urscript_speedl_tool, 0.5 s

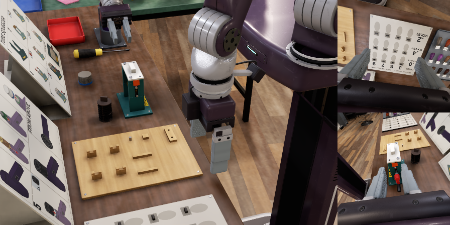R -145 611 1278, 26 38 -89, -96 -1 -29, 32. L 69 517 631, 0 100 0, 29 0 -96, 94. Base. Camera 767, 0 57 82, 100 0 0

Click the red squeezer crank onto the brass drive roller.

speedl(in_tool([0.028, 0.000, -0.017, 0.00, 0.00, 0.00]), a=5) # right
rq_move(168) # right
speedl(in_tool([0.000, 0.000, 0.000, 0.00, 0.00, 0.00]), a=5) # left
rq_move(0) # left
set_base([0.000, 0.000, 0.000])
